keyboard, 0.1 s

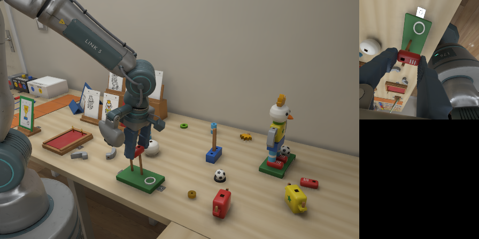R -160 451 725, -23 96 14, -53 -1 -85, 49. Camera 1329, -1 43 90, 100 3 0

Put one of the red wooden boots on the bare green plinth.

> f1 x9
